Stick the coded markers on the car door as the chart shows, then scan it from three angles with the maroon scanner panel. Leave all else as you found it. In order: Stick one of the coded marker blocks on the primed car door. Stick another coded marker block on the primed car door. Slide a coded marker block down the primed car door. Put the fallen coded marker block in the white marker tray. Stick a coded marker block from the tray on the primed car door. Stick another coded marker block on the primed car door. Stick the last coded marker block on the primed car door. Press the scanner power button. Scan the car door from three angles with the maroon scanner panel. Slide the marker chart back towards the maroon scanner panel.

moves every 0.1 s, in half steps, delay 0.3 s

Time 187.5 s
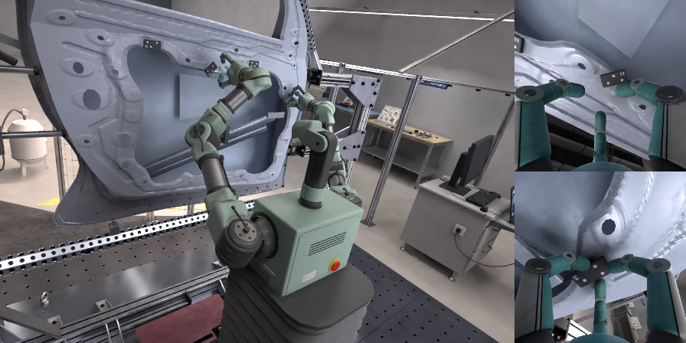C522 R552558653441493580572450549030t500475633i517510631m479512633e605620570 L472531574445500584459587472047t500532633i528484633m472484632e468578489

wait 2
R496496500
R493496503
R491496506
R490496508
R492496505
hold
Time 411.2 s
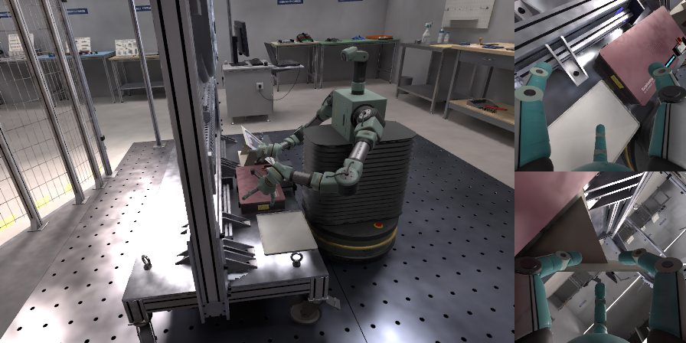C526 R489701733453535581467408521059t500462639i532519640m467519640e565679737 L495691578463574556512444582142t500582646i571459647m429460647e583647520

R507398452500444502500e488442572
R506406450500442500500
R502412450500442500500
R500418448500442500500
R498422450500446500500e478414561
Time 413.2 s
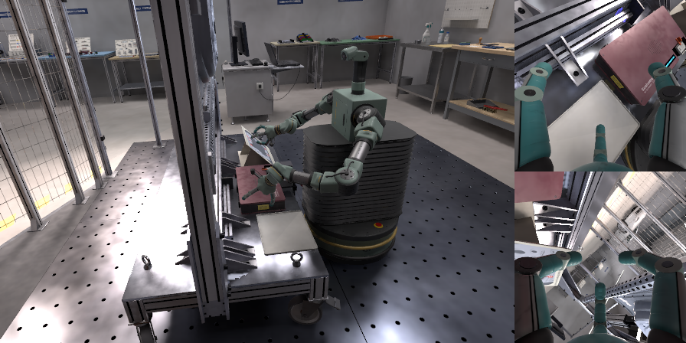C526 R490667711411535531462408494059t500462639i532519640m467519640e562657760 L495691578463574556512444582142t500582646i571459647m429460647e583647521

done
